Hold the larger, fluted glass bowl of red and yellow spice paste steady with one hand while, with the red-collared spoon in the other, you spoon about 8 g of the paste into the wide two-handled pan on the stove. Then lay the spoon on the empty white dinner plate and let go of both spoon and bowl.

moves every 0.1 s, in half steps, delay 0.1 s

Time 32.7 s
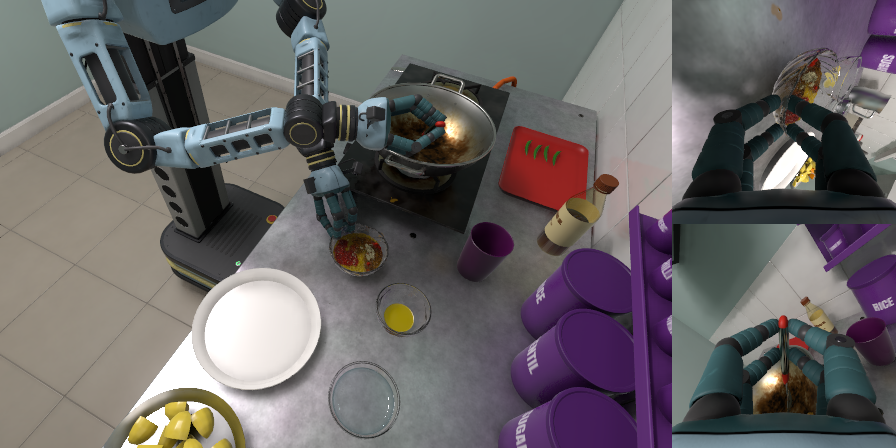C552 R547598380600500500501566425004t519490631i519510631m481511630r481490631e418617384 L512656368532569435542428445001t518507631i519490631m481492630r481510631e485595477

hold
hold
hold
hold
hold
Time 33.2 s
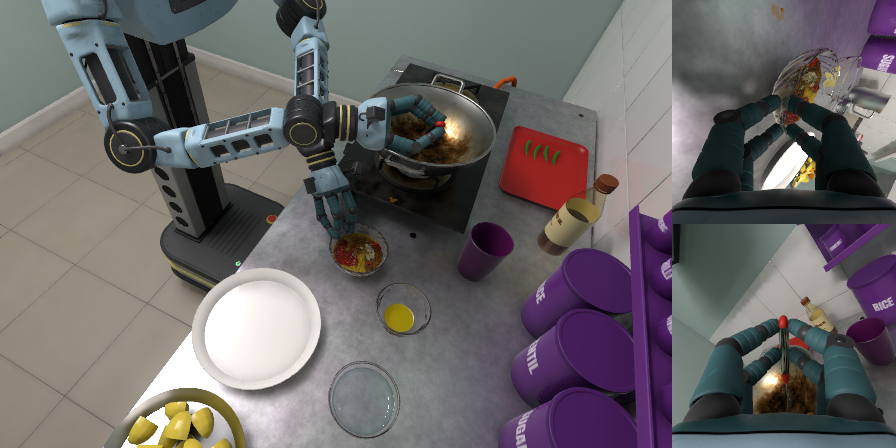C552 R547598380600500500501566425004t519490631i519510631m481511630r481490631e418617384 L512656368532569435542428445001t518507631i519490631m481492630r481510631e485595477

hold
hold
hold
hold
hold
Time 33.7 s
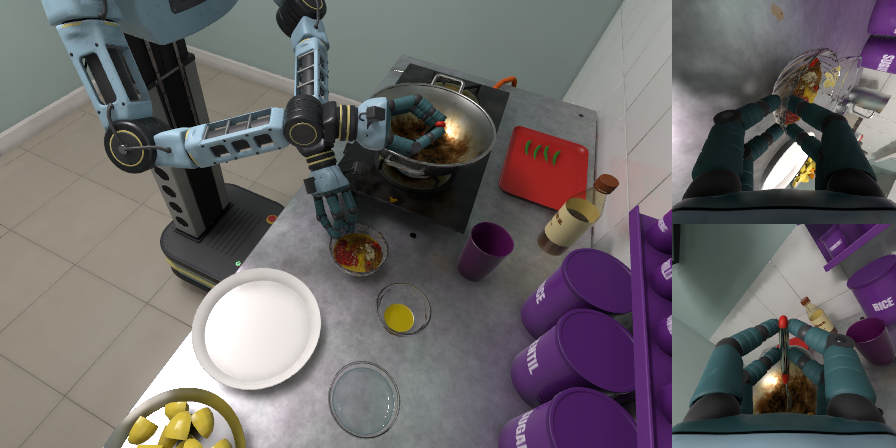C552 R547598380600500500501566425004t519490631i519510631m481511630r481490631e418617384 L512656368532569435542428445001t518507631i519490631m481492630r481510631e485595477

hold
hold
hold
hold
hold
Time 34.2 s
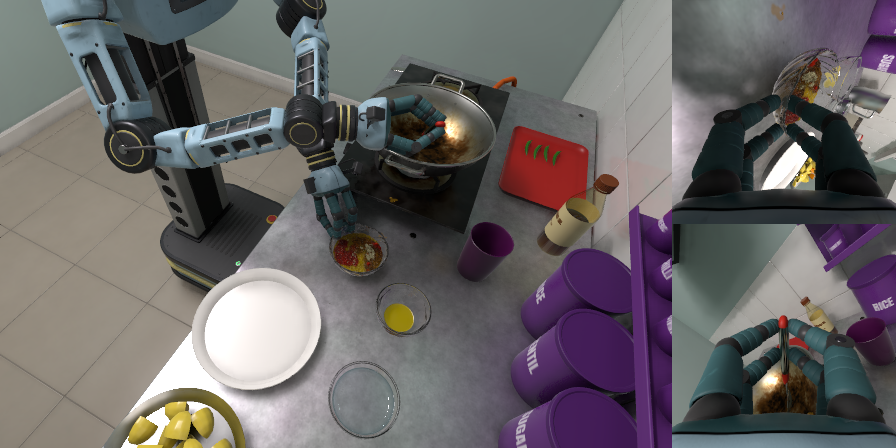C552 R547598380600500500501566425004t519490631i519510631m481511630r481490631e418617384 L512656368532569435542428445001t518507631i519490631m481492630r481510631e485595477

hold
hold
hold
hold
hold
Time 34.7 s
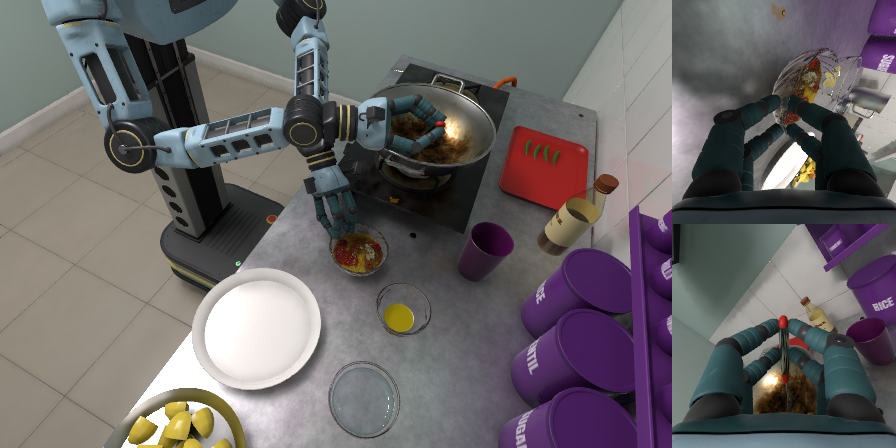C552 R547598380600500500501566425004t519490631i519510631m481511630r481490631e418617384 L512656368532569435542428445001t518507631i519490631m481492630r481510631e485595477

hold
Li499514494m499514493r499486493
hold
Li499514494m499514493r499486493
Lt501491496i499514494m499514493r499486494
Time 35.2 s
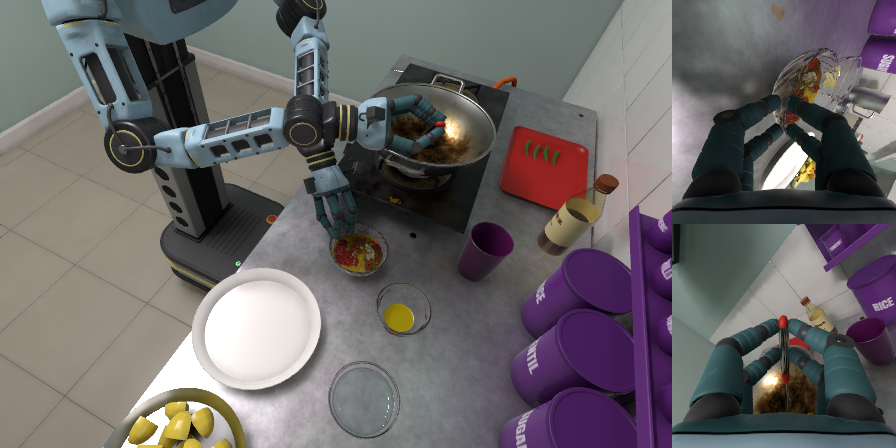C552 R547598380600500500501566425004t519490631i519510631m481511630r481490631e418617384 L512656368532569435542428445001t518507631i519490631m481492630r481510631e485595477

hold
hold
hold
hold
hold
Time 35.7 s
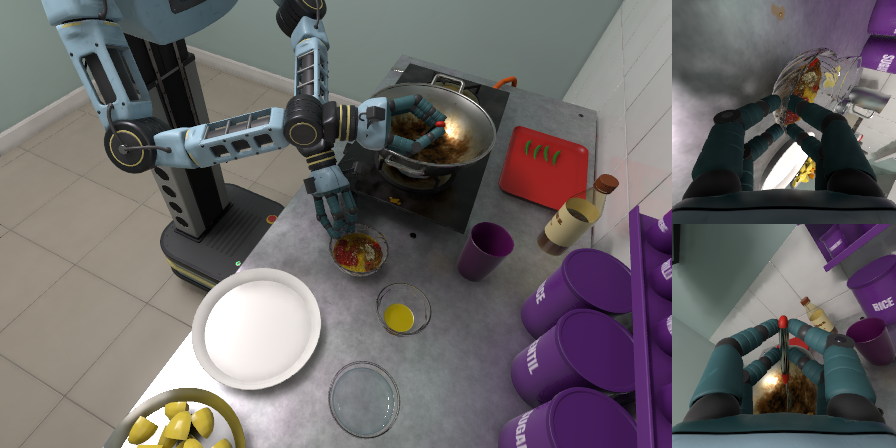C552 R547598380600500500501566425004t519490631i519510631m481511630r481490631e418617384 L512656368532569435542428445001t519507631i519490631m481493630r481510631e485595477

hold
hold
hold
hold
hold
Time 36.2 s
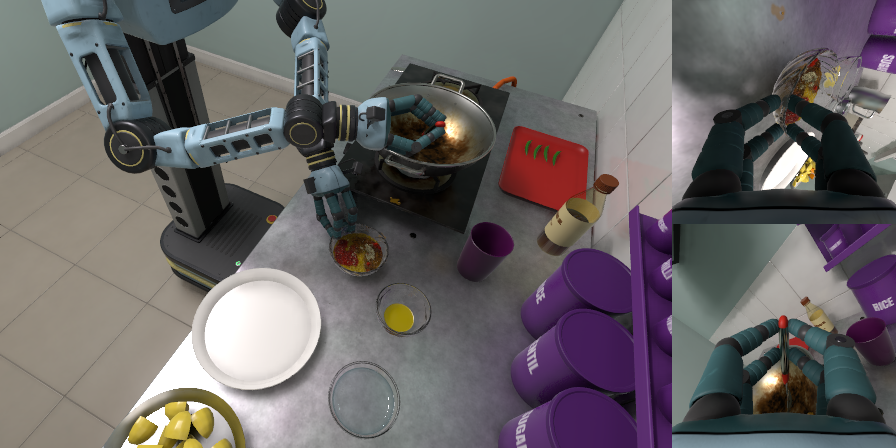C552 R547598380600500500501566425004t519490631i519510631m481511630r481490631e418617384 L512656368532569435542428445001t519507631i519490631m481493630r481510631e485595477

hold
hold
hold
hold
hold
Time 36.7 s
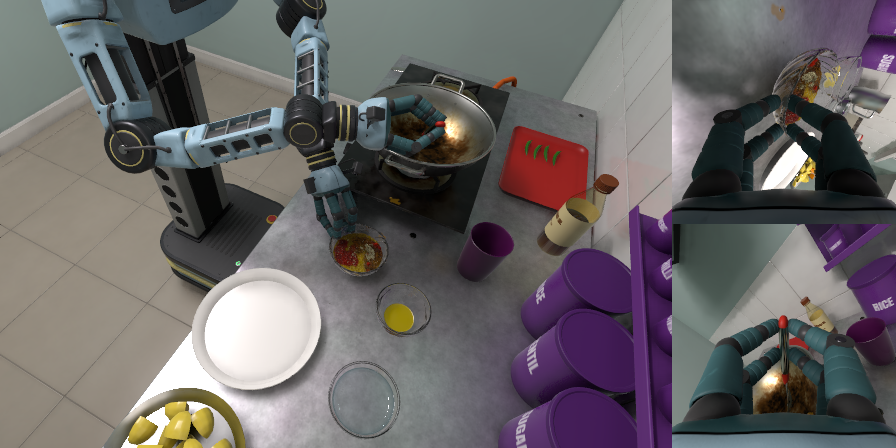C552 R547598380600500500501566425004t519490631i519510631m481511630r481490631e418617384 L512656368532569435542428445001t519507631i519490631m481493630r481510631e485595477

hold
hold
hold
hold
hold
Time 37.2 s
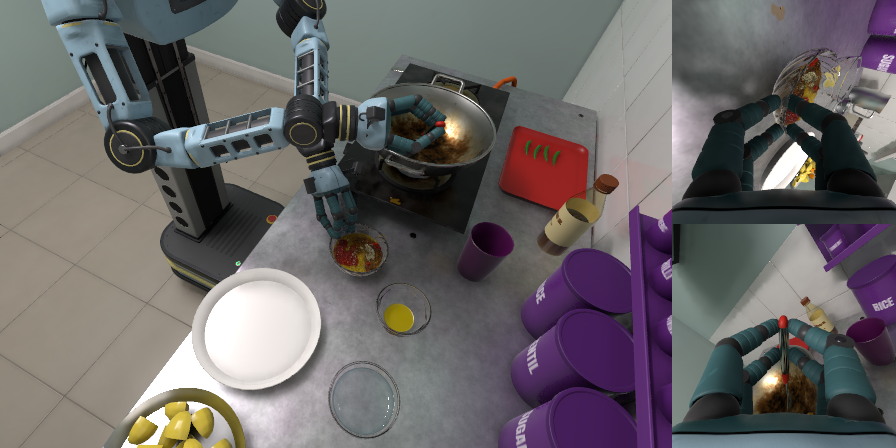C552 R547598380600500500501566425004t519490631i519510631m481511630r481490631e418617384 L512656368532569435542428445001t519507631i519490631m481493630r481510631e485595477

hold
hold
hold
hold
hold
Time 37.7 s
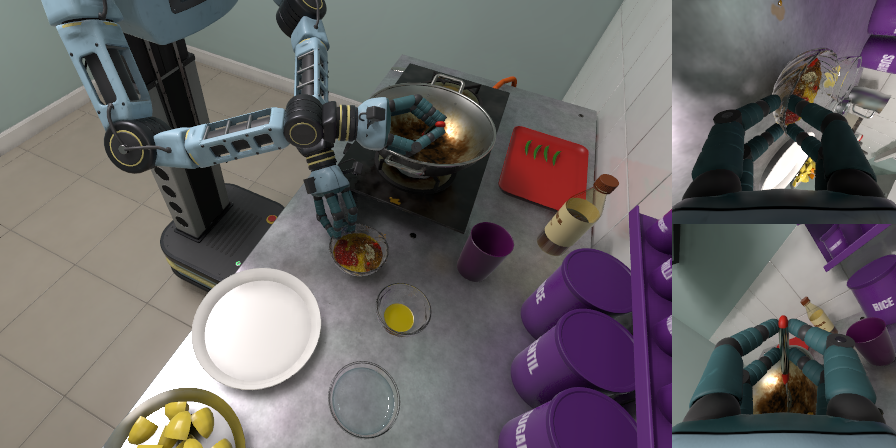C552 R547598380600500500501566425004t519490631i519510631m481511630r481490631e418617384 L512656368532569435542428445001t519507631i519490631m481493630r481510631e485595477

hold
hold
hold
hold
hold
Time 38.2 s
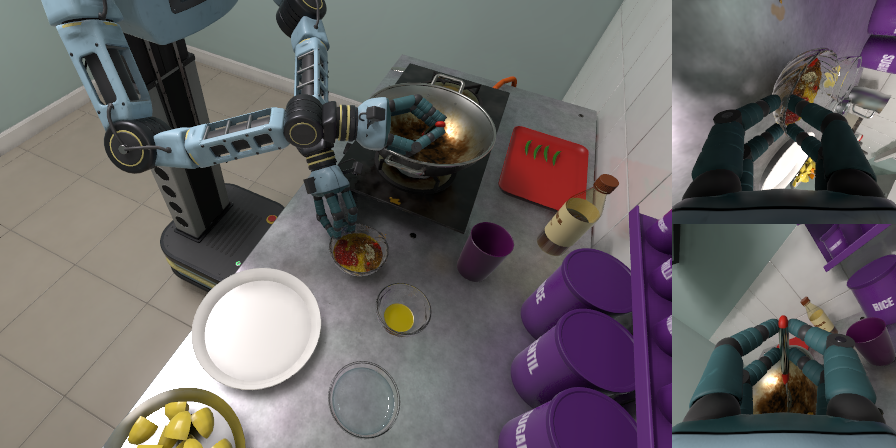C552 R547598380600500500501566425004t519490631i519510631m481511630r481490631e418617384 L512656368532569435542428445001t519507631i519490631m481493630r481510631e485595477

hold
hold
hold
hold
hold
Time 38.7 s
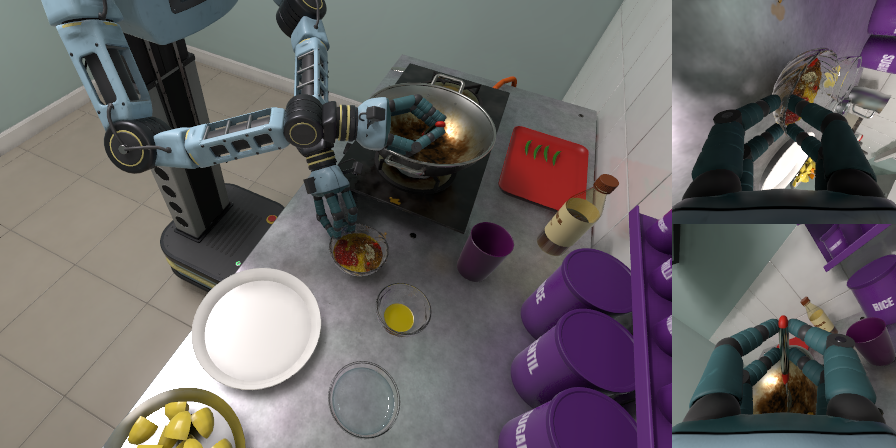C552 R547598380600500500501566425004t519490631i519510631m481511630r481490631e418617384 L512656368532569435542428445001t519507631i519490631m481493630r481510631e485595477

hold
hold
Rt500517492r500523488
hold
hold
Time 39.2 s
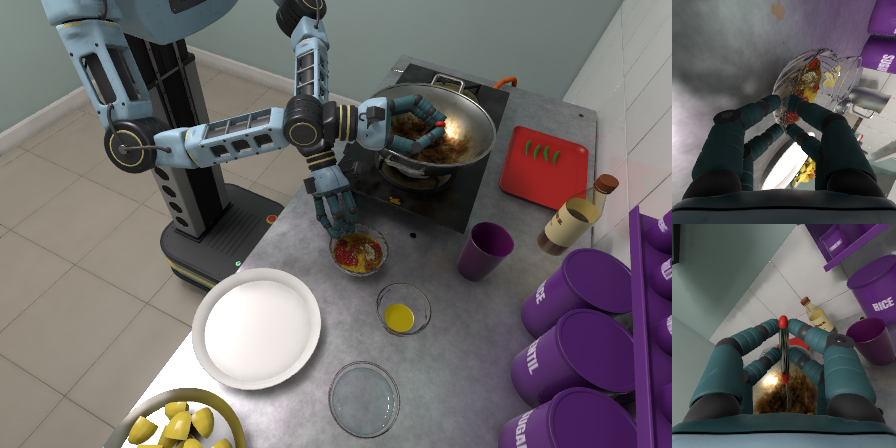C552 R547598380600500500501566425004t519490631i519510631m481511630r481490631e418617384 L512656368532569435542428445001t519507631i519490631m481493630r481510631e485595477

hold
hold
R493492494504502500500
R488484481511502500500
R479472461521504499500
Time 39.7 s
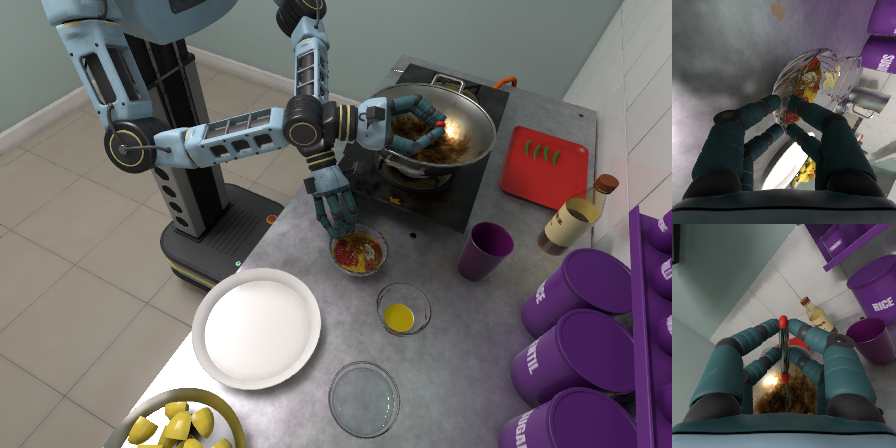C552 R547597380600500500500567426004t519490631i519510631m481511630r481490631e418617384 L512656368532569435542428445001t519507631i519490631m481493630r481510631e485595477

R470462443530508499500
R457464426532510499500
R445472416530514499500
R432486410523516498500
R422498406516518498500
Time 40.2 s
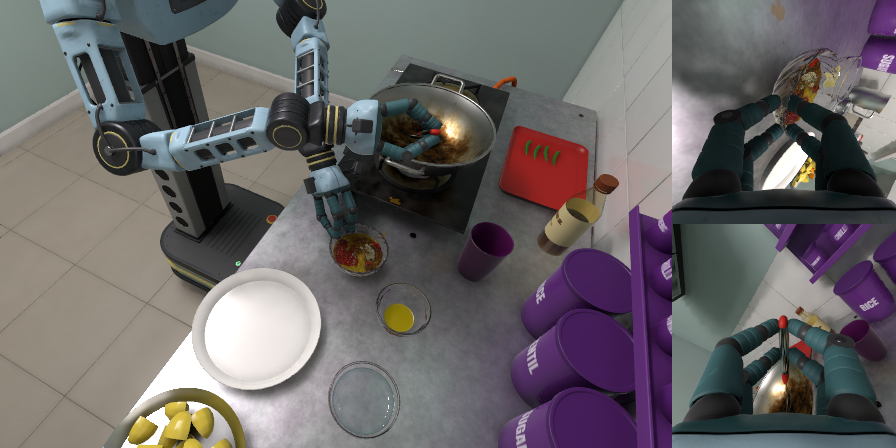C552 R541592368600500495497579439004t519490631i519510631m481511630r481490631e413616381 L512656368532569435542428445001t519507631i519490631m481493630r481510631e485595477

R414508404510520498500
R412516403507522497500
R413526407506524498500
R415540417504526499500
R421562432500530500500
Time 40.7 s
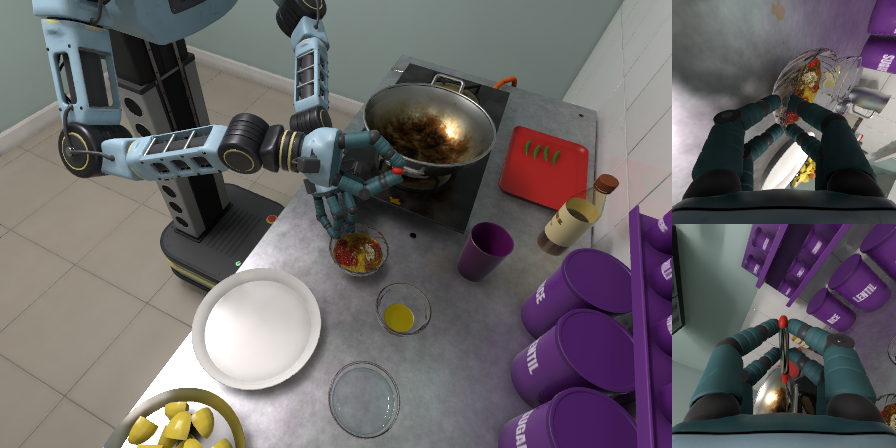C552 R524594347598500482490584447004t519490631i519510630m481511630r481490631e400616379 L512656368532569435542428445001t519507631i519490631m481493630r481510631e485595477

R429582448498534501500
R438598461498536501500e489554600
R447608473496534501500e506554611
R458614484494530502500e513544602
R469614492493524503500e514530582
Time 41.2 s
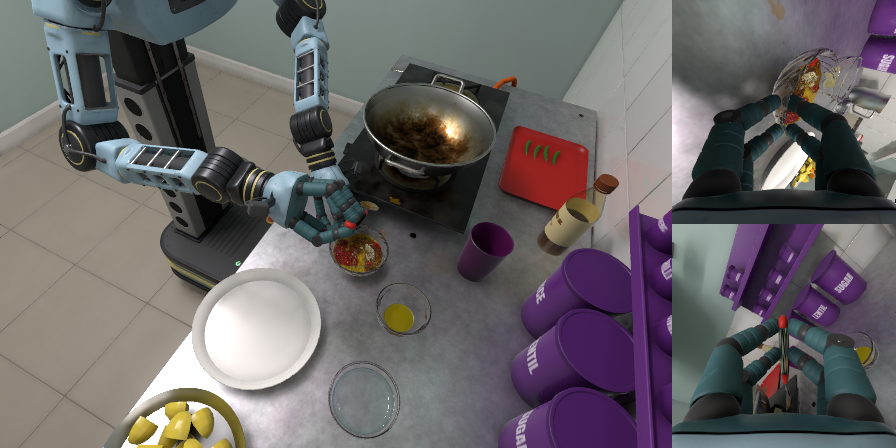C552 R510610335592500461479584451004t519490631i519510630m481511630r481490631e393624392 L512656368532569435542428445001t519507631i519490631m481493630r481510631e485595477

R480608499493518505500
R487600501491514505500
R491586504491510505500
R493572505489506506500
R498558505489504506500
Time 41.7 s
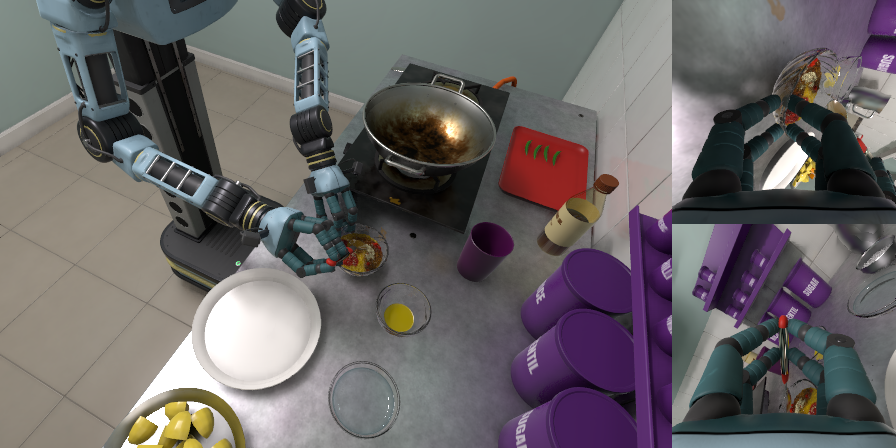C552 R506631333587500450471581449004t519490631i519510630m481511630r481490631e394628402 L512656368532569435542428445001t519507631i519490631m481493630r481510631e485595477

R500546504490502508500
R500534504492500507500
R500526504497500503500
R502528510511500494500
R506534515525500486500
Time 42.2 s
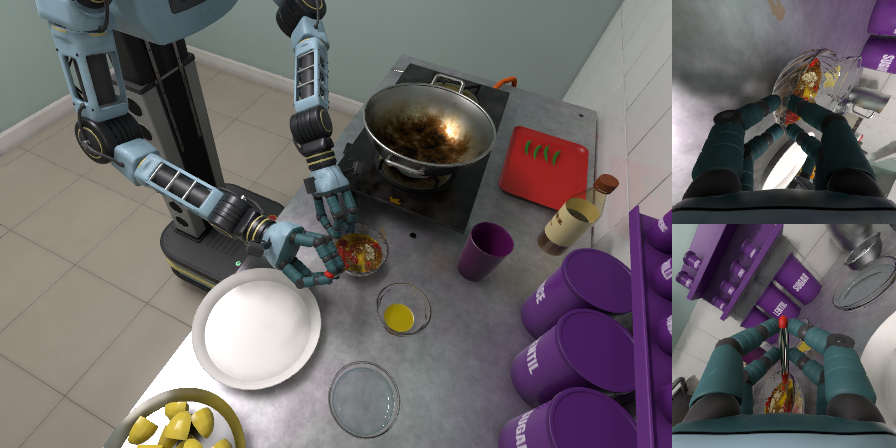C552 R506641334586500449467576445004t519490631i519510630m481511630r481490631e393627401 L512656368532569435542428445001t519507631i519490631m481493630r481510631e485595477

R510536520532500482500e507496485
R510534522533500479500e509496484
R508528516535500478500
R503520507538500477500
R496506500547500472500 Lt499491495m500513494
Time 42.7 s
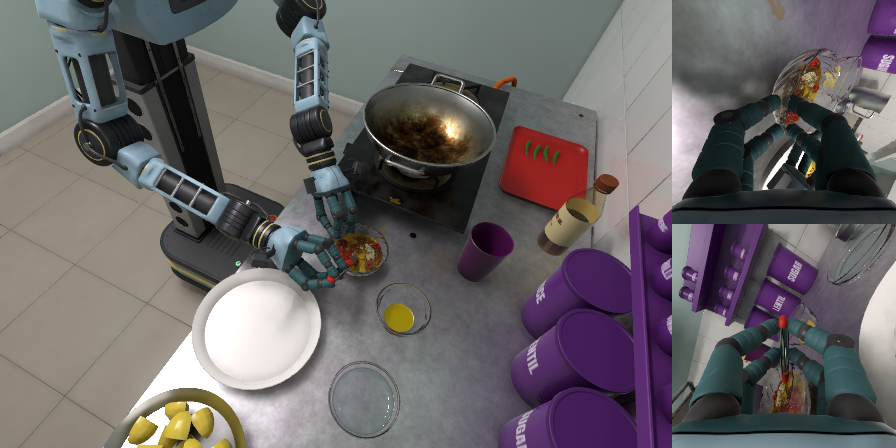C552 R508648337586500449477589461004t519490631i519510630m481511630r481490631e394627399 L512656368532569435542428445001t519507631i519490631m481493630r481510631e485595477

R489494489554500469500
R483486477554500467500
R477480468547500472500
R480472469532500482500
R486466480
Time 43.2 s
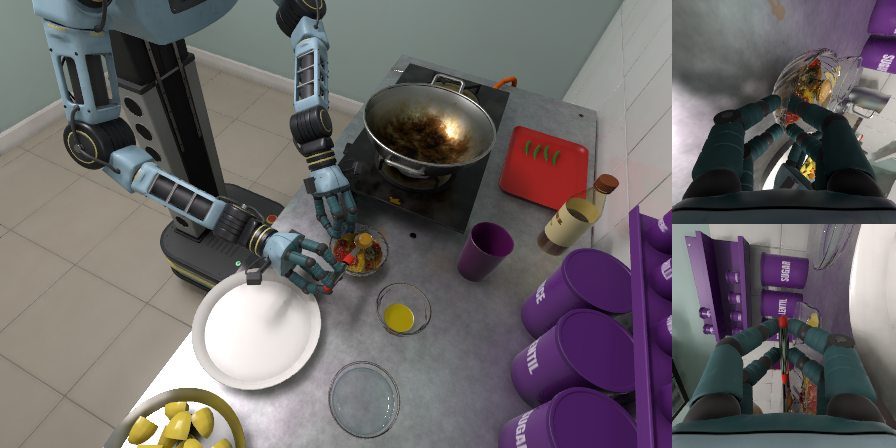C552 R506648333586500448497600495004t519490631i519510630m481511630r481490631e392625393 L512656368532569435542428445001t518507631i519490631m481492630r481510631e485595477

R492472490505500496500
R496482500r500524487
hold
hold
hold
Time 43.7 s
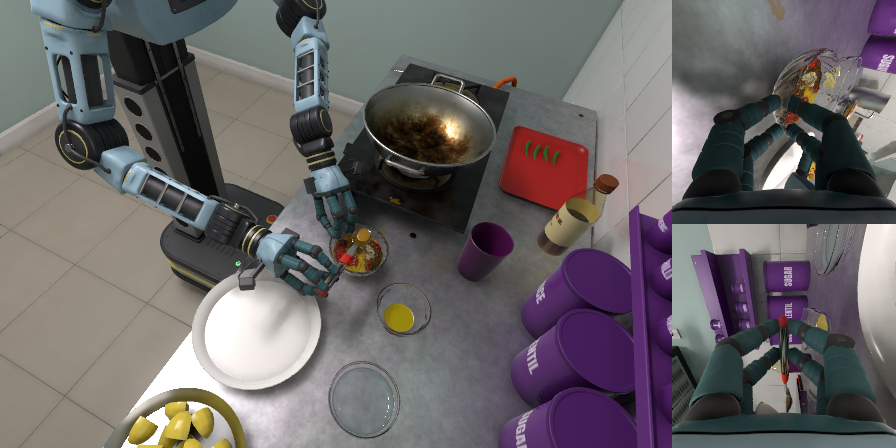C552 R504644331586500449501600502004t519490631i519510630m481511630r481490631e390624392 L512656368532569435542428445001t518507631i519490631m481492630r481510631e485595477

hold
hold
hold
hold
hold
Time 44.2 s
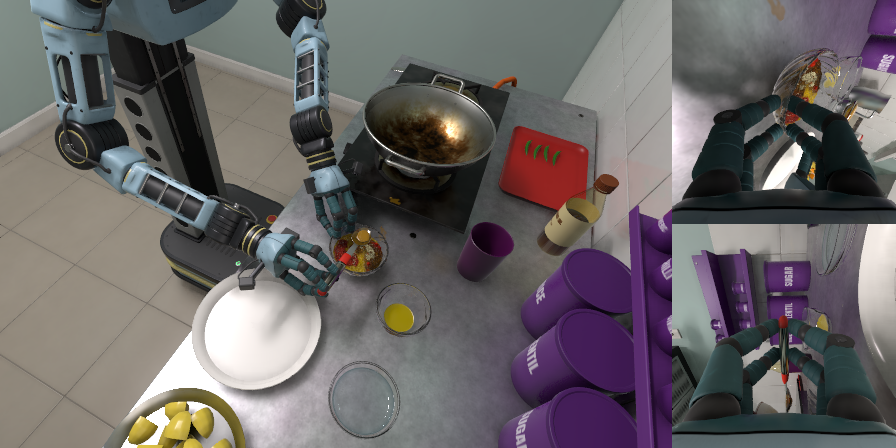C552 R504644331586500449501600502004t519490631i519510630m481511630r481490631e390624392 L512656368532569435542428445001t518507631i519490631m481492630r481510631e485595477

hold
hold
hold
hold
hold
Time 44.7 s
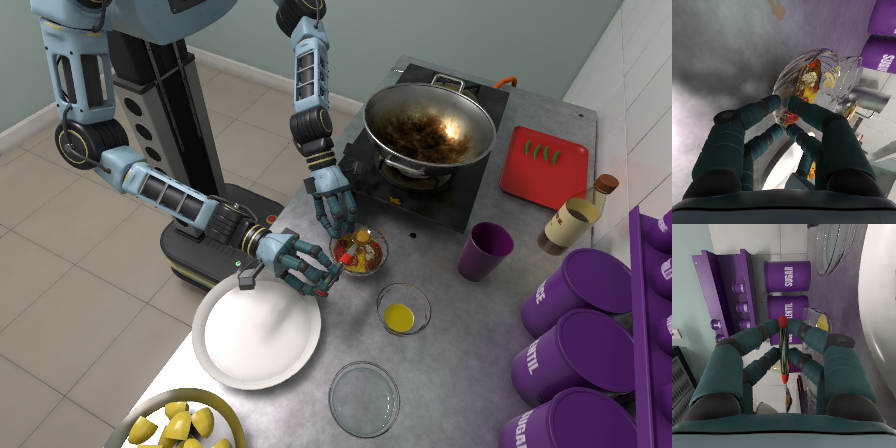C552 R504644331586500449501600502004t519490631i519510630m481511630r481490631e390624392 L512656368532569435542428445001t518507631i519490631m481492630r481510631e485595477

hold
hold
hold
hold
hold
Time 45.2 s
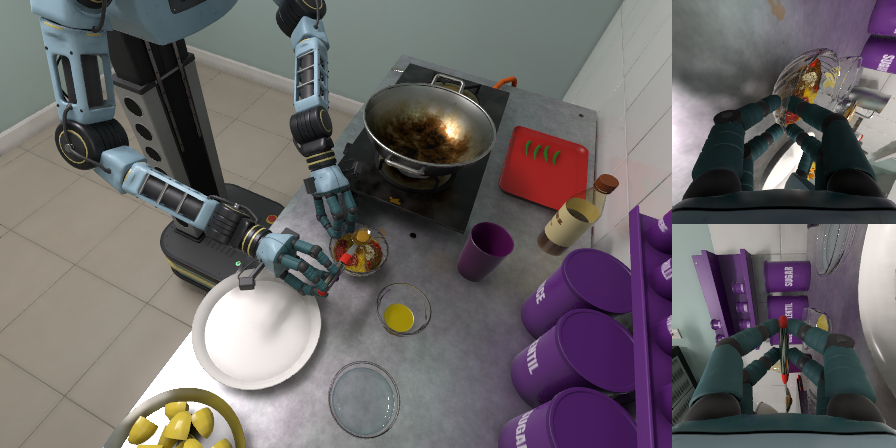C552 R504644331586500449501600502004t519490631i519510630m481511630r481490631e390624392 L512656368532569435542428445001t518507631i519490631m481492630r481510631e485595477

hold
hold
hold
hold
hold
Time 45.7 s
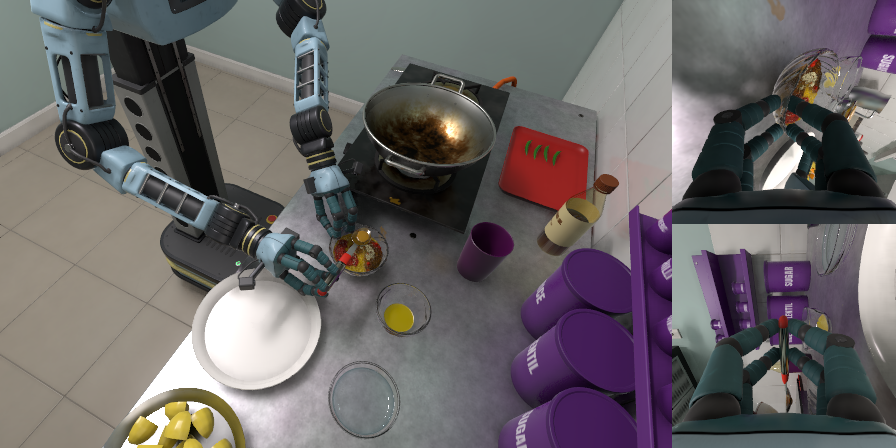C552 R504644331586500449501600502004t519490631i519510630m481511630r481490631e390624392 L512656368532569435542428445001t518507631i519490631m481492630r481510631e485595477

hold
hold
hold
hold
hold
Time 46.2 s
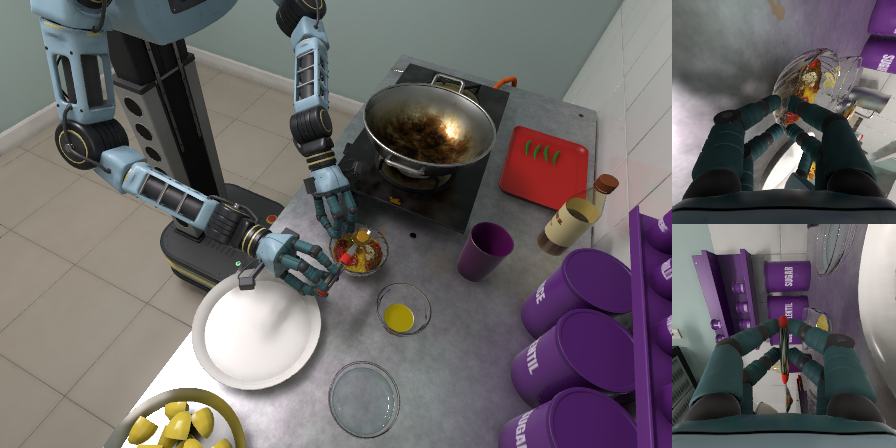C552 R504644331586500449501600502004t519490631i519510630m481511630r481490631e390624392 L512656368532569435542428445001t518507631i519490631m481492630r481510631e485595477

hold
hold
hold
Lt501491496i499514494r499485493
hold
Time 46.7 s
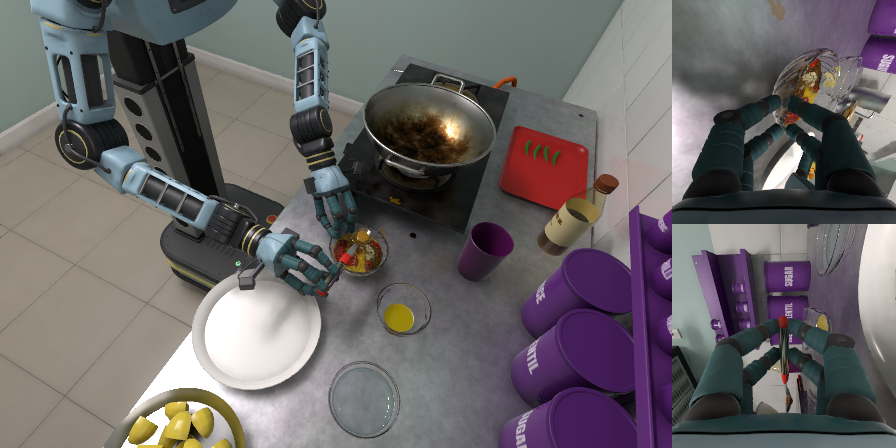C552 R504644331586500449501600502004t519490631i519510630m481511630r481490631e390624392 L512656368532569435542428445001t518507631i519490631m481492630r481510631e485595477

hold
hold
hold
hold
hold
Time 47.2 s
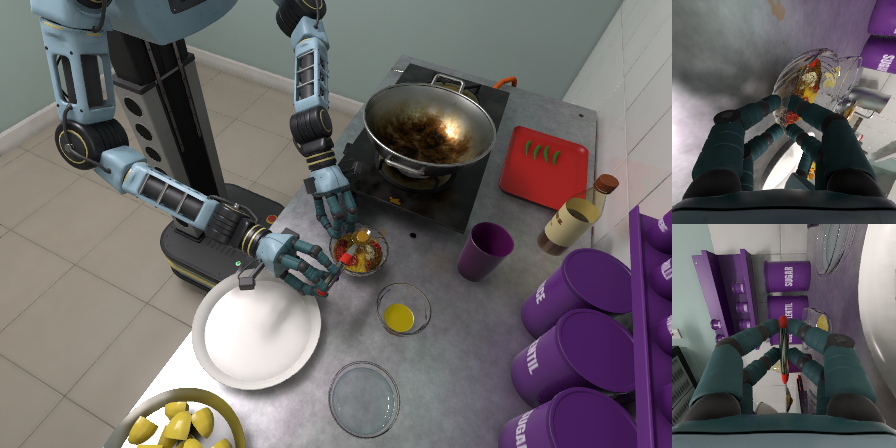C552 R504644331586500449501600502004t519490631i519510630m481511630r481490631e390624392 L512656368532569435542428445001t519507631i519490631m481492630r481510631e485595477

hold
hold
hold
hold
hold
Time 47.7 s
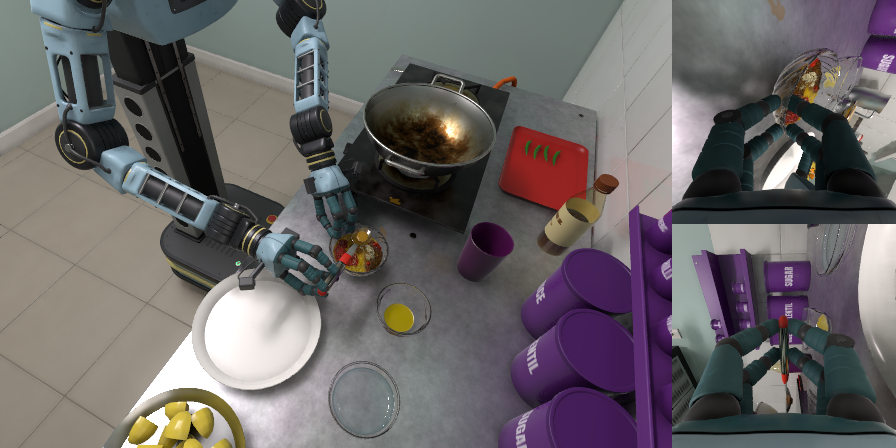C552 R504644331586500449501600502004t519490631i519510630m481511630r481490631e390624392 L512656368532569435542428445001t519507631i519490631m481492630r481510631e485595477

hold
hold
hold
hold
hold
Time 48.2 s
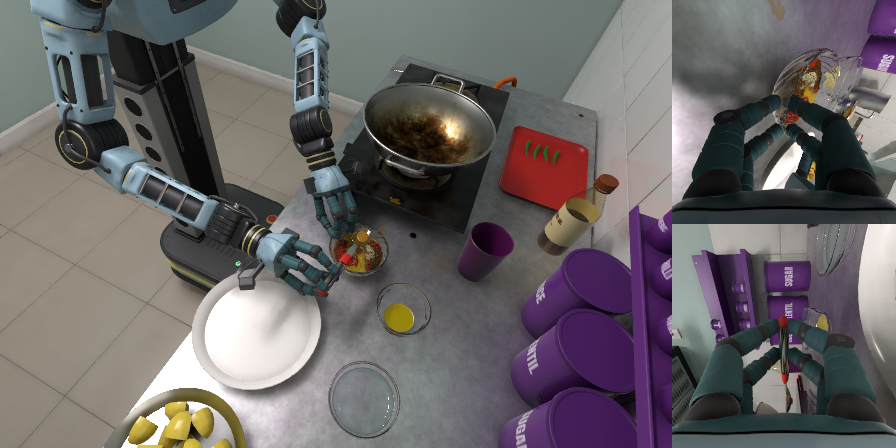C552 R504644331586500449501600502004t519490631i519510630m481511630r481490631e390624392 L512656368532569435542428445001t519507631i519490631m481492630r481510631e485595477

hold
hold
hold
hold
hold
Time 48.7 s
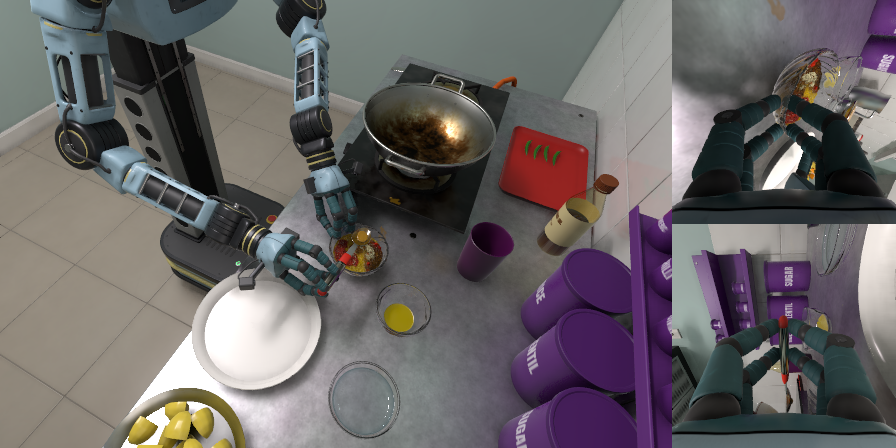C552 R504644331586500449501600502004t519490631i519510630m481511630r481490631e390624392 L512656368532569435542428445001t519507631i519490631m481492630r481510631e485595477

hold
hold
hold
hold
hold
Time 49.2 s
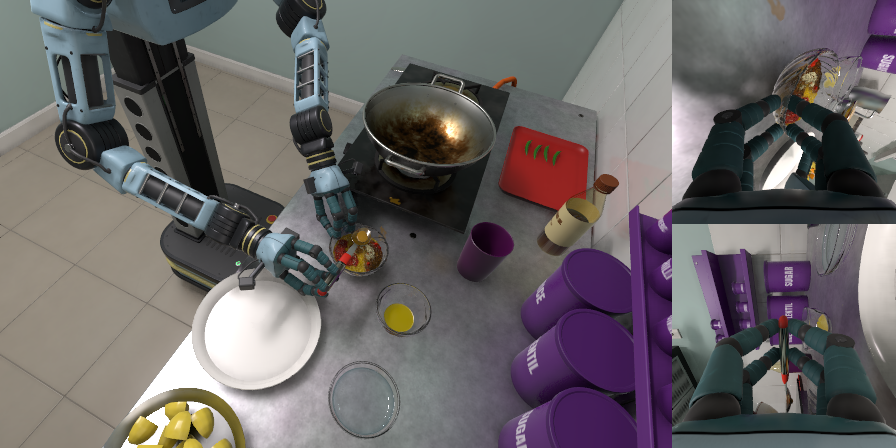C552 R504644331586500449501600502004t519490631i519510630m481511630r481490631e390624392 L512656368532569435542428445001t519507631i519490631m481492630r481510631e485595477

hold
hold
hold
hold
hold
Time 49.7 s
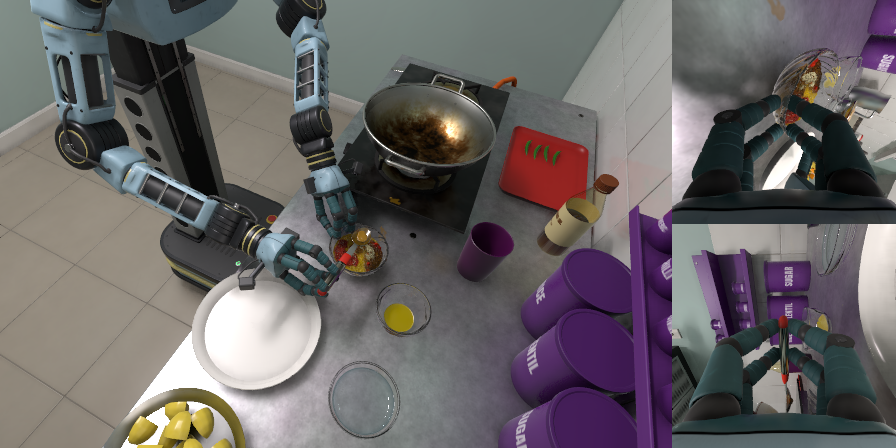C552 R504644331586500449501600502004t519490631i519510630m481511630r481490631e390624392 L512656368532569435542428445001t519507631i519490631m481492630r481510631e485595477

hold
hold
hold
hold
hold
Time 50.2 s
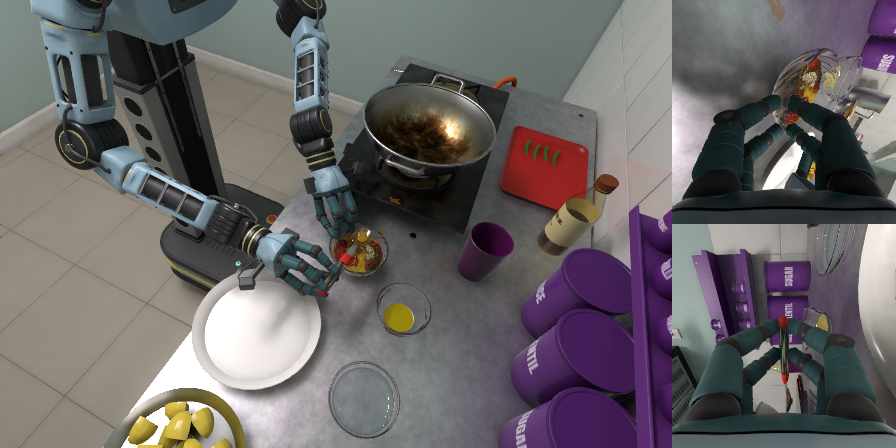C552 R504644331586500449501600502004t519490631i519510630m481511630r481490631e390624392 L512656368532569435542428445001t519507631i519490631m481492630r481510631e485595477

hold
hold
hold
hold
hold
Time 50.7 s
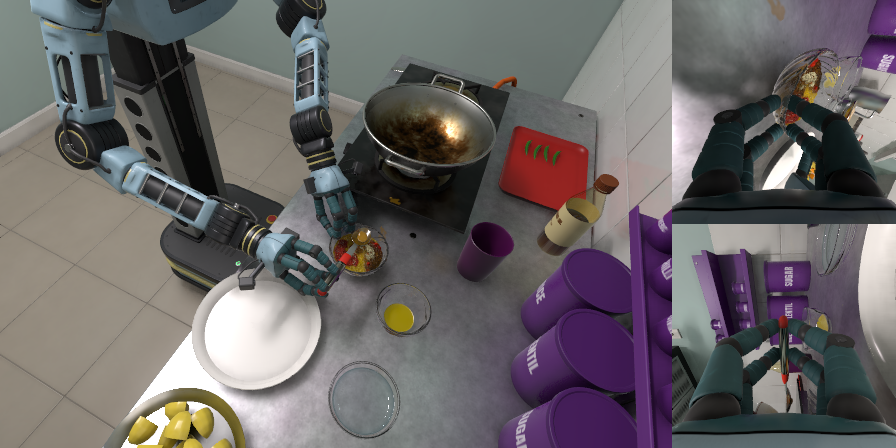C552 R504644331586500449501600502004t519490631i519510630m481511630r481490631e390624392 L512656368532569435542428445001t519507631i519490631m481492630r481510631e485595477

hold
hold
hold
hold
hold
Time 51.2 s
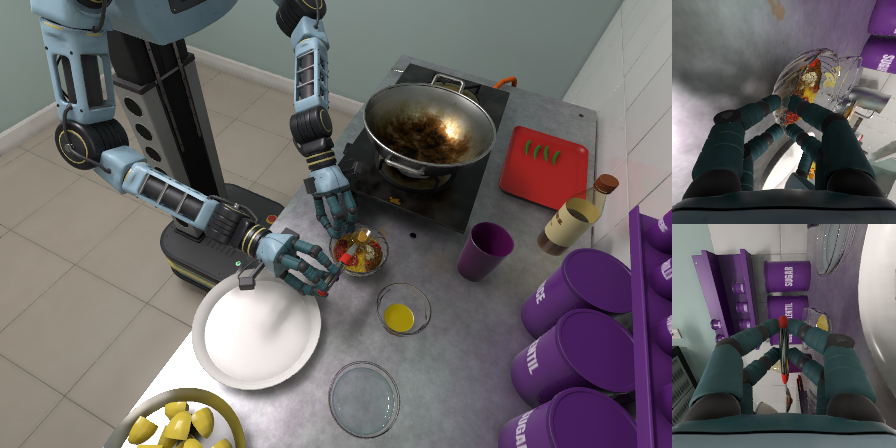C552 R504644331586500449501600502004t519490631i519510630m481511630r481490631e390624392 L512656368532569435542428445001t519507631i519490631m481492630r481510631e485595477

hold
hold
hold
hold
hold
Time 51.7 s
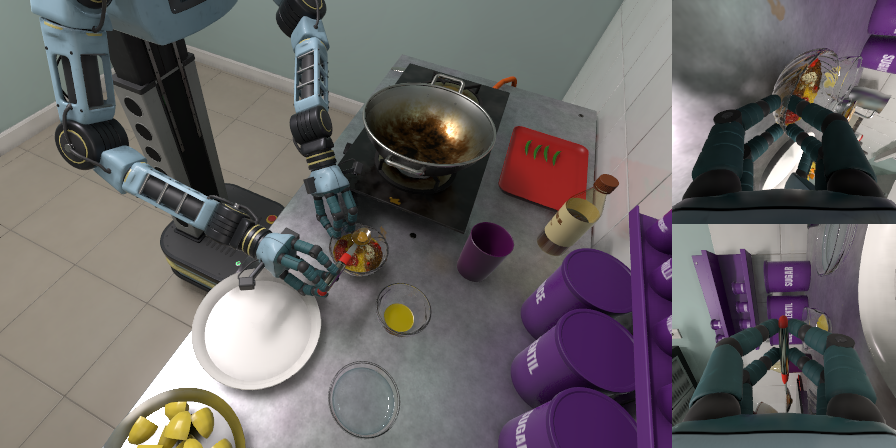C552 R504644331586500449501600502004t519490631i519510630m481511630r481490631e390624392 L512656368532569435542428445001t519507631i519490631m481492630r481510631e485595477

hold
hold
hold
hold
Ri501473484m501471482r501525487
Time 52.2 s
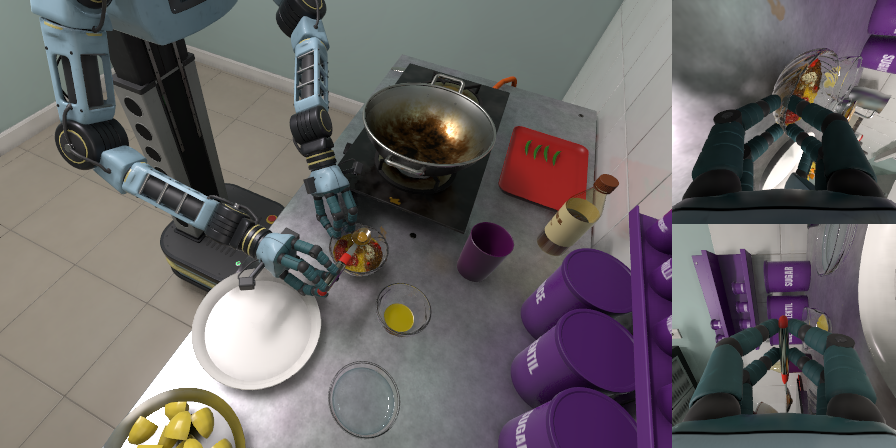C552 R504644331586500449501600502004t519490631i519510630m481511630r481490631e390624392 L512656368532569435542428445001t519507631i519490631m481492630r481510631e485595477

hold
hold
hold
hold
hold
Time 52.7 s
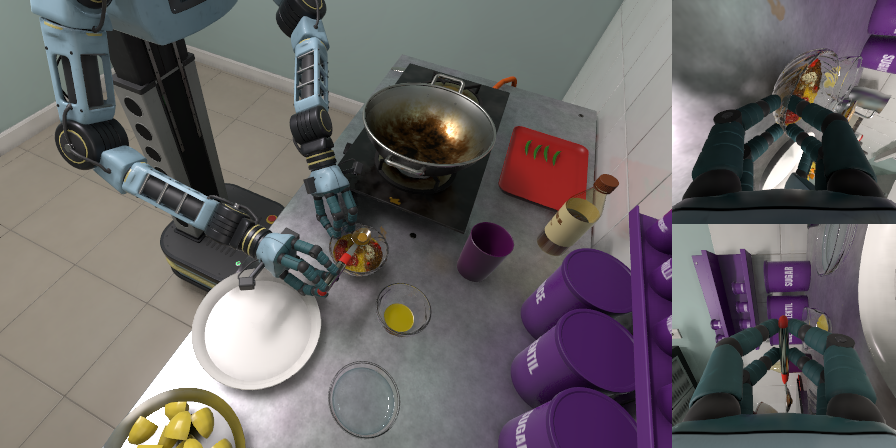C552 R504644331586500449501600502004t519490631i519510630m481511630r481490631e390624392 L512656368532569435542428445001t519507631i519490631m481492630r481510631e485595477

hold
hold
hold
hold
hold
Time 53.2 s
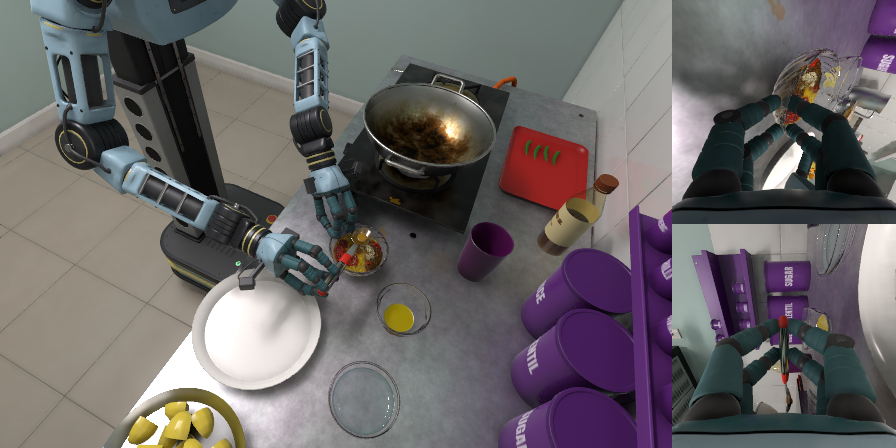C552 R504644331586500449501600502004t519490631i519510630m481511630r481490631e390624392 L512656368532569435542428445001t519507631i519490631m481492630r481510631e485595477

hold
hold
hold
hold
hold
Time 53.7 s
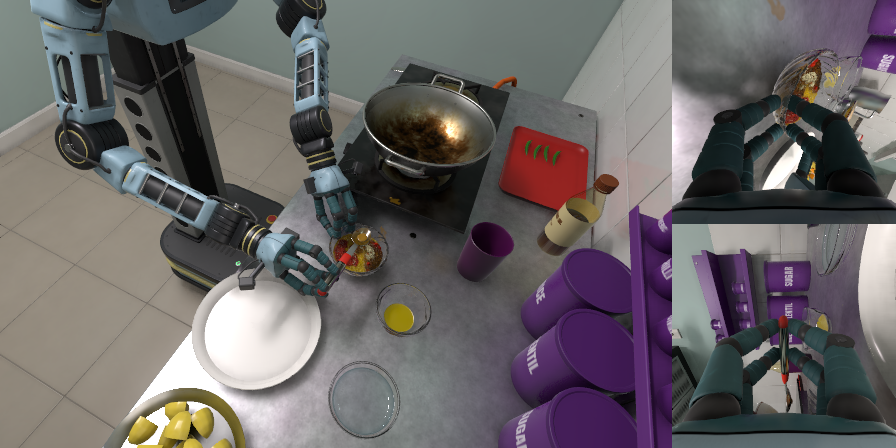C552 R504644331586500449501600502004t519490631i519510630m481511630r481490631e390624392 L512656368532569435542428445001t519507631i519490631m481492630r481510631e485595477

hold
hold
hold
hold
hold
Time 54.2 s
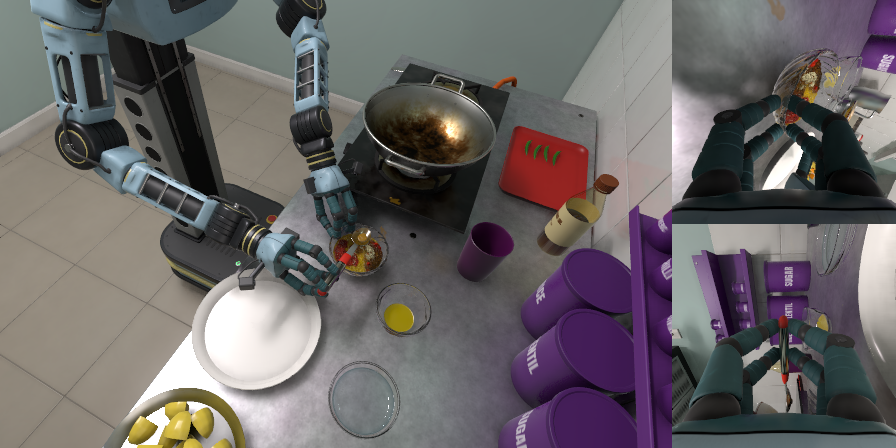C552 R504644331586500449501600502004t519490631i519510630m481511630r481490631e390624392 L512656368532569435542428445001t519507631i519490631m481492630r481510631e485595477

hold
hold
hold
hold
hold
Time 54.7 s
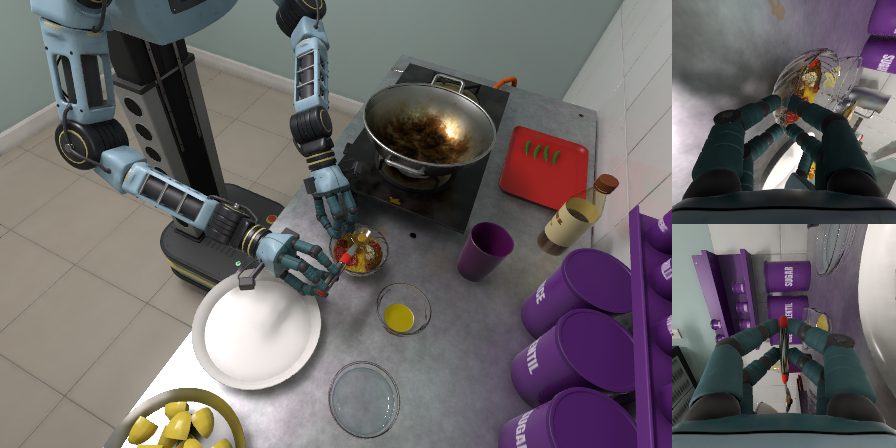C552 R504644331586500449501600502004t519490631i519510630m481511630r481490631e390624392 L512656368532569435542428445001t519507631i519490631m481492630r481510631e485595477

hold
Ri501473484m501471482r501525486
hold
hold
hold
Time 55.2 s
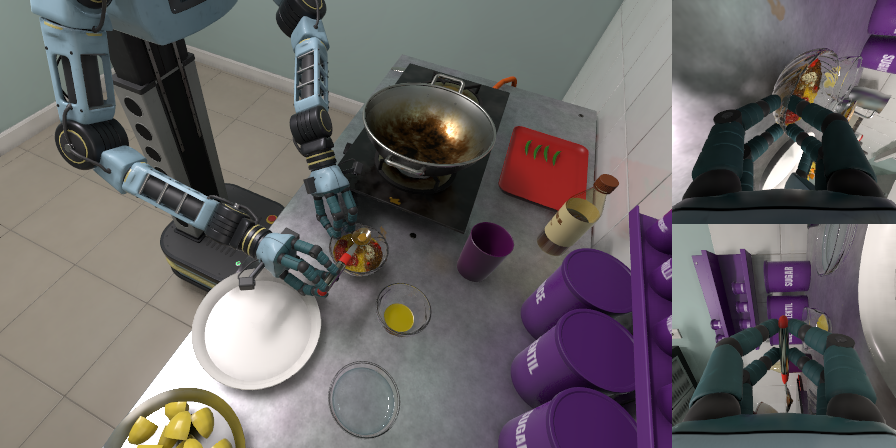C552 R504644331586500449501600502004t519490631i519510630m481511630r481490631e390624392 L512656368532569435542428445001t519507631i519490631m481492630r481510631e485595477

hold
hold
hold
hold
hold
